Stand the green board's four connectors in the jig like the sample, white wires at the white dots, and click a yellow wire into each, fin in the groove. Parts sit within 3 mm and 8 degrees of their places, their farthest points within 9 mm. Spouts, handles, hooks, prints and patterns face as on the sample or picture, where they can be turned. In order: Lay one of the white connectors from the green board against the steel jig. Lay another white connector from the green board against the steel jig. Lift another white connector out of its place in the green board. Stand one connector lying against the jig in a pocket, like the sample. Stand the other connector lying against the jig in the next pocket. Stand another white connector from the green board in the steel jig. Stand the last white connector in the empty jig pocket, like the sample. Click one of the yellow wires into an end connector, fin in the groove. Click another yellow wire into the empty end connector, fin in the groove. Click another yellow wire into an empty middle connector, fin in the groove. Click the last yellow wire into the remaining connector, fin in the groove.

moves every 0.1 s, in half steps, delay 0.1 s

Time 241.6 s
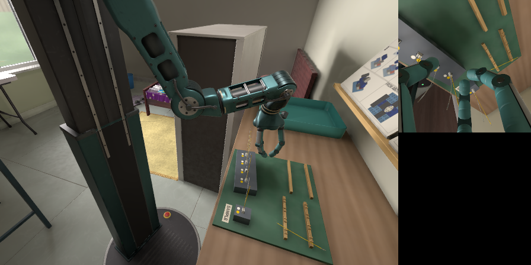C534 R562604377508595471507470405037t500446653i512507653m489506653e494552369

R539520450482428499500
R539518450486426497500
R537518450488426497500
R535516450488426495500
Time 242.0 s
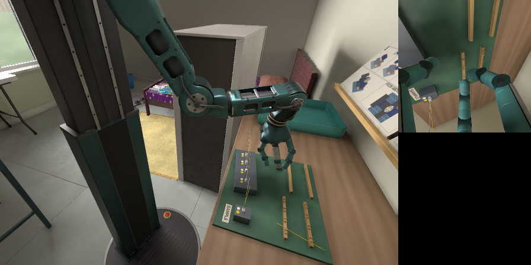C534 R572610364529590468558457432037t500446653i512507653m489506653e499549367

R531514450485426491500
R527512450485426489500
R521512455483428489500
R518510459479430489500
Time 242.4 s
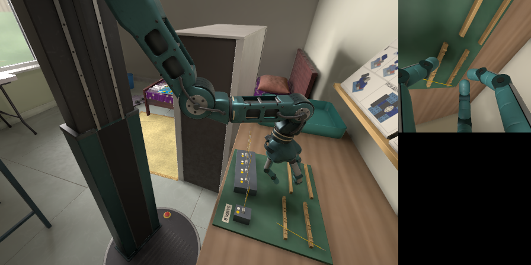C534 R579613353549585480582448476037t500446653i512507653m489506653e500549363

R512510465477428489500
R506508470475428491500
R500508474474430494500
R495510478472432496500
